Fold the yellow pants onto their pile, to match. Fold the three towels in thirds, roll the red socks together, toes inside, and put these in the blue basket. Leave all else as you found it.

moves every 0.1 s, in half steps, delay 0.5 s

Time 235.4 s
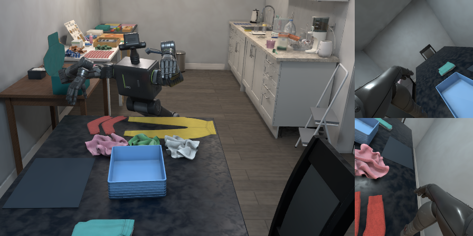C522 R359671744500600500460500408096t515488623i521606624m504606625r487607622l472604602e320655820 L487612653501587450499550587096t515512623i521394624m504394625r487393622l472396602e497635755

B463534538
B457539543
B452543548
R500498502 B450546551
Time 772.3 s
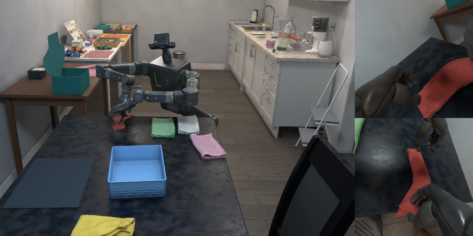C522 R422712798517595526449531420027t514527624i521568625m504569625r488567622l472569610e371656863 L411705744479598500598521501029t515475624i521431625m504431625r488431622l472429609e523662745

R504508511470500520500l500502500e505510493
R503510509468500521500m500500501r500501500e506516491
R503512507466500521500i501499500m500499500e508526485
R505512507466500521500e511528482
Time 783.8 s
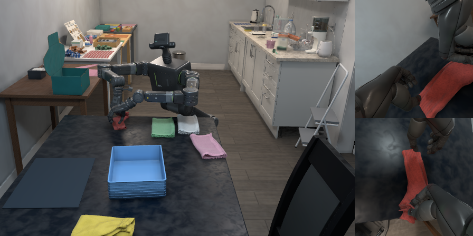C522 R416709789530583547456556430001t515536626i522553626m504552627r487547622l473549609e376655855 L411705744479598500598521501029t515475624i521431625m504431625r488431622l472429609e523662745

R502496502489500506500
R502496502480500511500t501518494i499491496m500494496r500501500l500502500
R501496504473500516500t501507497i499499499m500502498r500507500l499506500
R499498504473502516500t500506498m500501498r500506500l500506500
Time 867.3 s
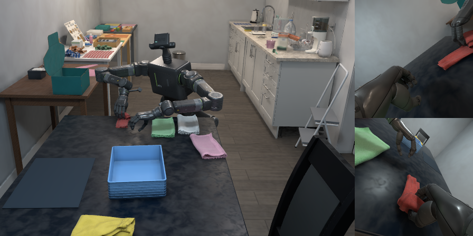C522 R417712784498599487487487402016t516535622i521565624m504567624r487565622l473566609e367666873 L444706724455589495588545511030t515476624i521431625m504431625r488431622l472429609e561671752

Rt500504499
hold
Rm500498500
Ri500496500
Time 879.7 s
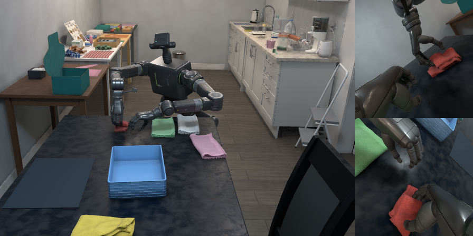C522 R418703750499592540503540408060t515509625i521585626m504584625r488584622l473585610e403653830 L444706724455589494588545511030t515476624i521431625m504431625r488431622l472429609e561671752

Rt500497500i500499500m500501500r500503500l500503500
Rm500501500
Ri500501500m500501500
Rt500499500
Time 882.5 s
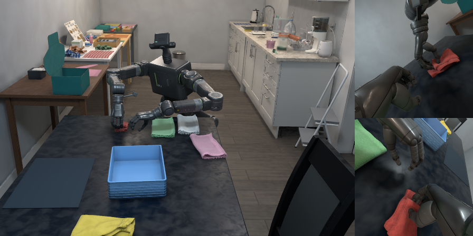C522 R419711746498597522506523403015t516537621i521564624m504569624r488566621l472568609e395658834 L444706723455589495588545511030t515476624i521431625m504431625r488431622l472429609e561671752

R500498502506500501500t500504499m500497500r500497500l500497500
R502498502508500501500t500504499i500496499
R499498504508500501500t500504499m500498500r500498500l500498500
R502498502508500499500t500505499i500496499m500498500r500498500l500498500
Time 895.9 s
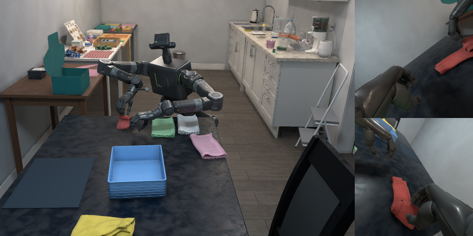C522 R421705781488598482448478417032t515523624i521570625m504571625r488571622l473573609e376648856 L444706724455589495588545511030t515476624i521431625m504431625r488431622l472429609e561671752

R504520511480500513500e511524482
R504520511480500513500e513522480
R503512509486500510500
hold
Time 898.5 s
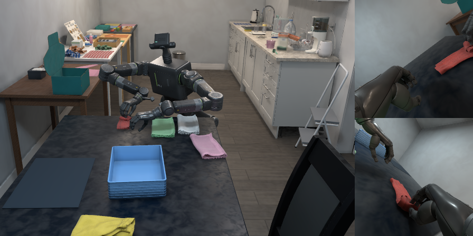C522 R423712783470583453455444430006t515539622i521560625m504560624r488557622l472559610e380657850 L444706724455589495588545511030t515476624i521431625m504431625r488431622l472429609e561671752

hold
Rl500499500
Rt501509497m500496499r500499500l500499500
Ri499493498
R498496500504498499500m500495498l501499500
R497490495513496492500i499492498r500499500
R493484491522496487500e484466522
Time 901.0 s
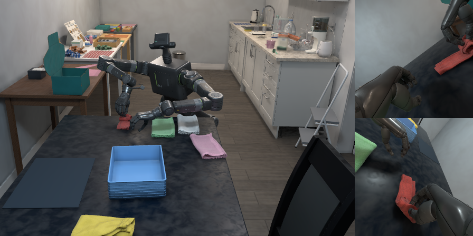C522 R421706776500600504467504406004t516538623i521558625m504557625r488552622l473554610e377641857 L444706724455589495588545511030t515476624i521431625m504431625r488431622l472429609e561671752

hold
hold
hold
hold
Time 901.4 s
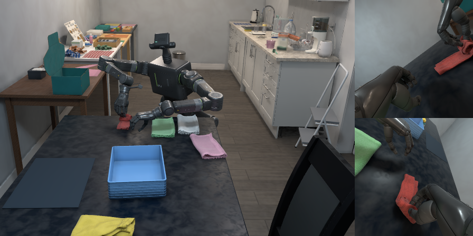C522 R421705775504599513472514405004t516538623i521558625m504557625r488552622l473554610e378641855 L444706723455589495588545511030t515476624i521431625m504431625r488431622l472429609e561671752

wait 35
R499496494512494498500
R498494486525488496500
R499494480532486493500
R501496482534486493500
R501496482534484493500
R501496482532484493500
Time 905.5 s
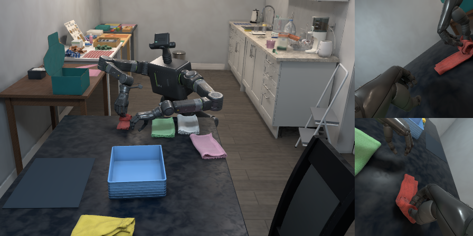C522 R420705775504599514472514405004t516538623i521558625m504557625r488552622l473554610e378641855 L444706724455589494588545511030t515476624i521431625m504431625r488431622l472429609e561671752

R501500482529486495500
R501504484525486496500
R503506484523486498500
R503506482524486500500
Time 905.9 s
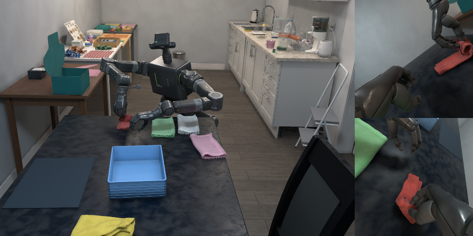C522 R420705772505593536482536408004t516538623i521558625m504556625r488552622l473554610e383642848 L444706723455589495588545511030t515476624i521431625m504431625r488431622l472429609e561671752

R503506482524486500500
R503506484522488500500
R501504492514492500500
hold
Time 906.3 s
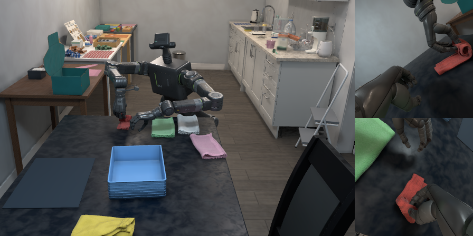C522 R420705768504584554493554416004t516538623i521558625m504556625r488552622l473554610e392646838 L444706723455589495588545511030t515476624i521431625m504431625r488431622l472429609e561671752

R497496504500500500500
hold
R499498504
hold
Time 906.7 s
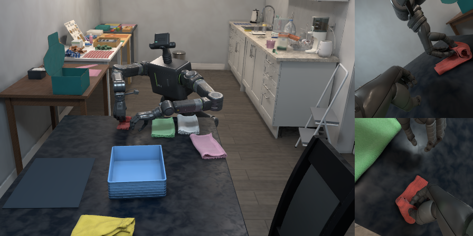C522 R421706765499574567500567426004t516538623i521558625m504556625r488552622l473554610e405650828 L444706723455589494588545511030t515476624i521431625m504431625r488431622l472429609e561671752

hold
hold
hold
hold
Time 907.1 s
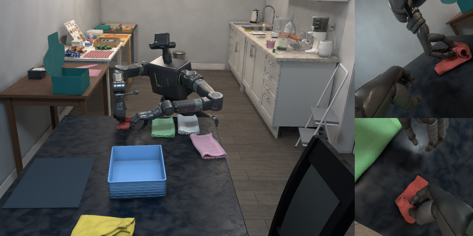C522 R421706765499573568501568427004t516538623i521558625m504556625r488552622l473554610e408651827 L444706724455589494588545511030t515476624i521431625m504431625r488431622l472429609e561671752

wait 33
R502498502
R500502498500498500500
R501506494
R502508490500496498500
R502506490500496498500
R501508492500496500500
R501508494
R501508496500498500500
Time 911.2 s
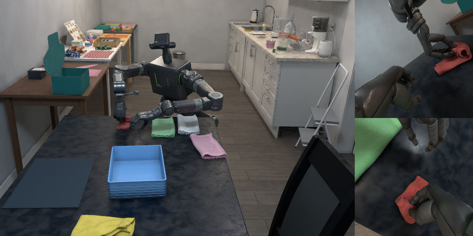C522 R421706764499573568501568427004t516538623i521558625m504556625r488552622l473554610e408651827 L444706724455589494588545511030t515476624i521431625m504431625r488431622l472429609e561671752

R501506496500496500500
R500504500
hold
hold
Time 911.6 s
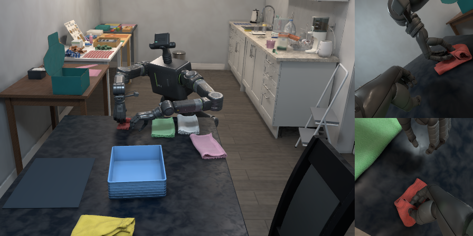C522 R421708762498573568503568427003t516538623i521558625m504556625r488552622l473554610e413653824 L444706723455589495588545511030t515476624i521431625m504431625r488431622l472429609e561671752

hold
hold
hold
R501498504
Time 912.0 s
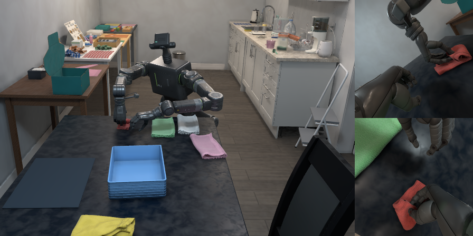C522 R421710760496573568505568427003t516539623i521558625m504556625r488552622l473554610e417655822 L444706723455589495588545511030t515476624i521431625m504431625r488431622l472429609e561671752

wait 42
R501498506490500500500
R501498506480500499500e428496531
R497496506472500497500t500509497i500494498m500497499
R499496504472500497500t500508497
R501496504472500499500t500506499i500496499m500499500r500501500l500501500
R501498504472500499500t499500500i500499500m500501500r500505500l500505500
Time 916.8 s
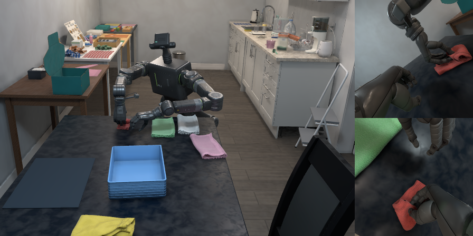C522 R421710760496573568505568427003t516539623i521558625m504556625r488552622l473554610e417655822 L444706724455589495588545511030t515476624i521431625m504431625r488431622l472429609e561671752

R499498504472500497500t499496501i500502500m500503500r500508500
R499496504470500497500t499495501m500503500r500507500l500506500
R499498504468500497500t499494501i499503500m500504500r500505500l500506500
R499498504468500497500t500495500r500503500
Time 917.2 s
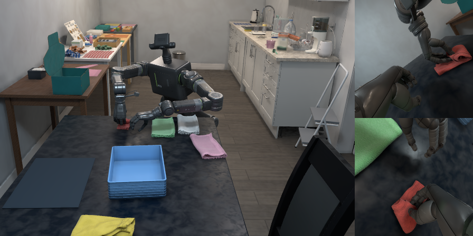C522 R421710760496583556505556417004t516539623i521558625m504557625r488552622l473554610e402653829 L444706724455589495588545511030t515476624i521431625m504431625r488431622l472429609e561671752

R499500504470502497500t500495500i500502500r500503500l500504500
R499500504470502497500t500496500i500502500m500501500
R499498504476500498500t500495500i500503500m500503500r500503500l500503500
R500498502480500499500t500495500i500503500l500503500
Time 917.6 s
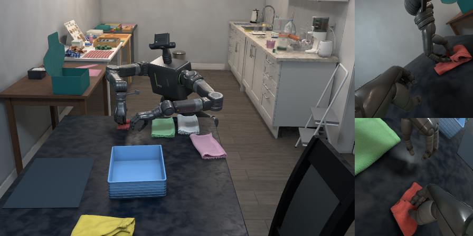C522 R421711760497592538506538408009t515535624i521559625m504559625r488559622l473559610e392653837 L444706723455589494588545511030t515476624i521431625m504431625r488431622l472429609e561671752

R500498500484500499500t500494500i500504500m500504500r500504500l500504500
R500498500486500500500t500495500m500503500
R498498500486500500500t500494500i500504500m500504500r500504500l500504500
R500498500486500500500
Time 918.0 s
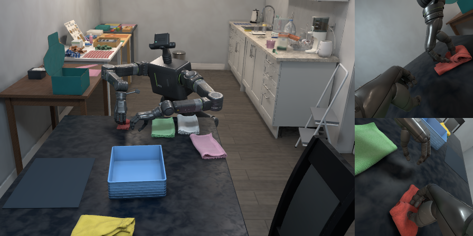C522 R421711759499598517506517402017t515530624i521562625m504562625r488563622l472565610e384654845 L444706724455589495588545511030t515476624i521431625m504431625r488431622l472429609e561671752

Rt501496500
Rt501498500
hold
Rt501500501
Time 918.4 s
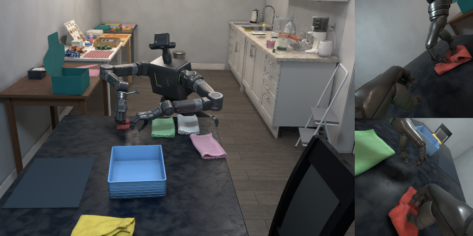C522 R421710758500600505506505400026t515525624i521566625m504566625r488567622l472569610e380655849 L444706724455589495588545511030t515476624i521431625m504431625r488431622l472429609e561671752

hold
R499498504i500499500m500499500r500499500l500498500
R499488504498502500500t500501500i500501500m500501500r500501500l500501500
R497476504496506499500m500502500r500502500
R498466502494508499500m500502500
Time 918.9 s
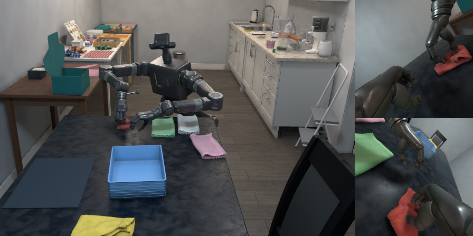C522 R422710758500600499506499400032t515522624i521569625m504569625r488569622l472571610e379656850 L444706724455589495588545511030t515476624i521431625m504431625r488431622l472429609e561671752

R497466504494508499500t500498500i500503500m500503500r500503500l500503500
R499474518490510500500i500503500l500503500
R499486532486512502500t500498500m500502500r500502500
R499494542484512501500t500496500i500503500m500503500r500503500l500504500e478498535
R501496543484512501500t500497500l500502500
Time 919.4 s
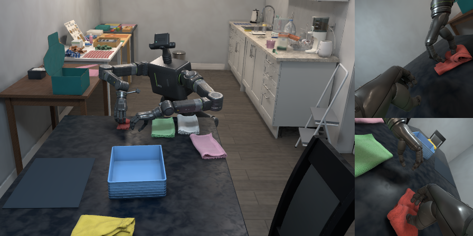C522 R421708758500600498505498400031t515523624i521569625m504569625r488570622l472572610e379655851 L444706724455589495588545511030t515476624i521431625m504431625r488431622l472429609e561671752

R501494543484514501500t500495500i500505500m500505500r500505500l500505500
R501498541484514501500t500498500i500502500m500502500r500502500l500502500
R501506533482508501500t500497500i500503500m500503500r500503500l500503500
R501516520477502502500
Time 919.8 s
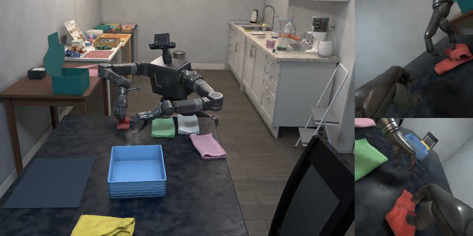C522 R421703760500600491498491400036t515522624i521572625m504572625r487573622l472575610e376654855 L444706723455589495588545511030t515476624i521431625m504431625r488431622l472429609e561671752

R500524514475500502500t500498500i500502500m500502500r500502500l500502500
R500524512473500504500t500498500r500502500
R500524512473500504500i500501500
R502524512475500504500
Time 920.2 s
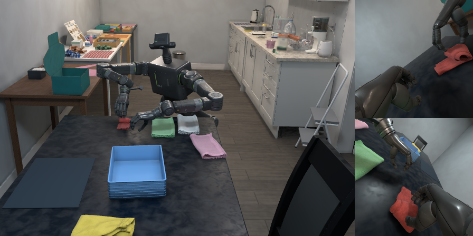C522 R421703768497598480489479403044t515517624i521577625m504577625r487577622l472579610e372655861 L444706724455589494588545511030t515476624i521431625m504431625r488431622l472429609e561671752

R500514510484500501500
hold
hold
hold
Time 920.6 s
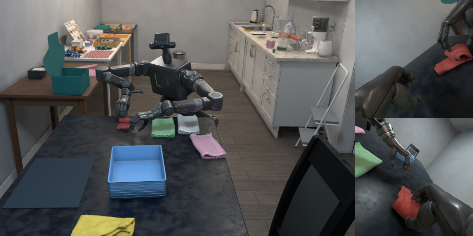C522 R421707770495593464488463408048t515515624i521578625m504579625r487579622l472581610e370664867 L444706724455589495588545511030t515476624i521431625m504431625r488431622l472429609e561671752

hold
R500498502
hold
R500498500
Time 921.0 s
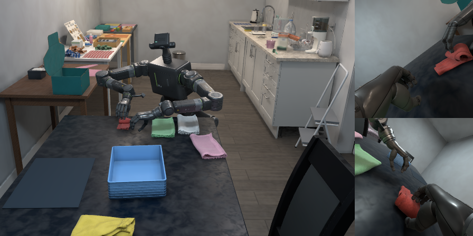C522 R421710772494588453488453413049t515515624i521579625m504579625r487580622l472581610e369672871 L444706724455589494588545511030t515476624i521431625m504431625r488431622l472429609e561671752

hold
R500498502
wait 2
R498500498506500501500t500503500i500499500m500499500r500494500l500496500
R499500494510500500500t501507500i500497500m500498500r500493500l500494500
R499500492514500498500t500505500i500495500m500495500r500496500l500498500e503470480
R499500494514500498500t500504500i500498500m500498500r500497500l500496500
R499500496t500508498i500495499m500496499r500496500l500496499
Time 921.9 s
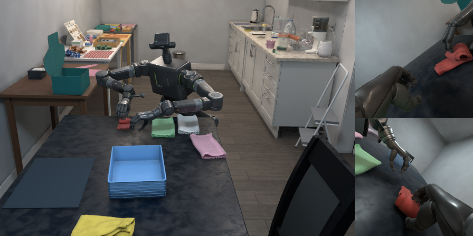C522 R421710771494588453488453413049t515515624i521579625m504579625r487580622l472581610e369672870 L444706724455589495588545511030t515476624i521431625m504431625r488431622l472429609e561671752

R501500496500500500500t501514497i500492499m500496499l500495499
R500500498t501513497m500495499r500496500l500497500
R498500498496500501500t501509498i500494499m500496499r500497500l500497500
R498500498496500501500t500506499i500495499m500496499r500496500l500496500
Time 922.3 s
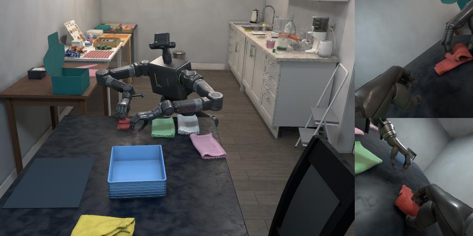C522 R421711770495591460488459409041t515520624i521575625m504576625r487574622l472577610e370670868 L444706724455589495588545511030t515476624i521431625m504431625r488431622l472429609e561671752

R498500498494500501500m500497500
R498500498492500501500t500504500i500496500m500497500r500497500l500497500
R498500498488500500500t500504500i500496500m500497501r500497500l500497500
R500500500486500502500m500497500
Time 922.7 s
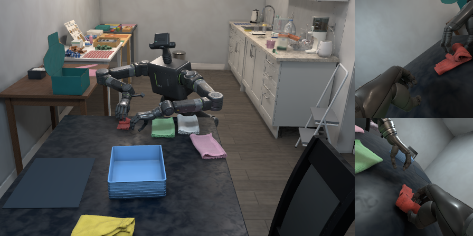C522 R421711769495592461488461409023t516532622i521569625m504571624r487570622l472572609e370668866 L444706724455589495588545511030t515476624i521431625m504431625r488431622l472429609e561671752

R500500500484500501500t500505499i500495499m500497500r500497500l501497500
R500500500486500502500t501505499i500495499m500496500r500497500l501497500
R500502500486500502500t501505499i500495499r500497500l500497500
R500500502488500502500t501505499i499495499r500497500
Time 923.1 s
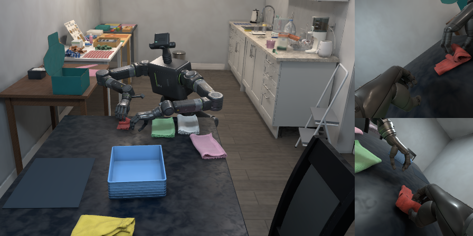C522 R421711768494590457489456411015t516536622i521565624m504567624r487566622l472568609e370670867 L444706724455589495588545511030t515476624i521431625m504431625r488431622l472429609e561671752

R500500502489500502500t501506498i499494499m500497499l500498500
R500498502490500500500m500497499r500498500l500498500
R500500502492500501500t501506498i500494499m500496499
R500500502
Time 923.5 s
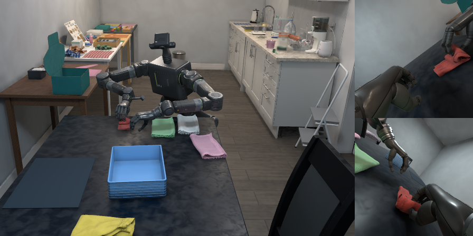C522 R421711767493585448489447416011t515538622i521563624m504564625r487562622l473564609e370675869 L444706724455589495588545511030t515476624i521431625m504431625r488431622l472429609e561671752

Rt501507498i500494498r500499500l500499500
Ri500493498
Rm501497499r500499500l500499500
Rr500499500
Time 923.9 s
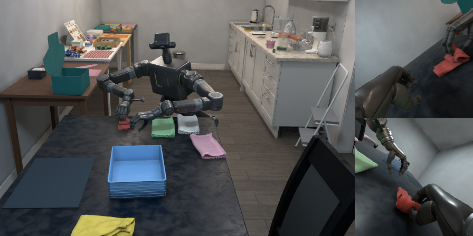C522 R421712767493581442490441420010t516538622i521562625m504563625r487559622l472561609e371680871 L444706724455589495588545511030t515476624i521431625m504431625r488431622l472429609e561671752

Rl500499500
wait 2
R499492504508498499500
R499486506521498497500e492448487
R497482506527496496500e493432483
R497480506529496497500m500497499e495432481
R497482506527496496500t501508498e499438484
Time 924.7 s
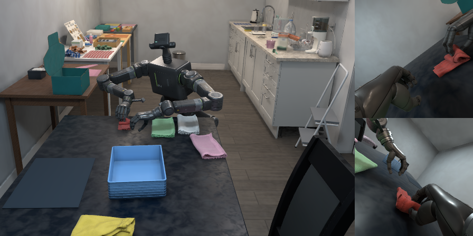C522 R421712767492580441490440420009t516538622i521562625m504562625r487558622l472559609e371681871 L444706724455589495588545511030t515476624i521431625m504431625r488431622l472429609e561671752

R499482506527496496500m500497499
R497484504529496497500r500499500
R500486502531494499500t501509497i499493498m500496499l500499500
R500486500531494499500
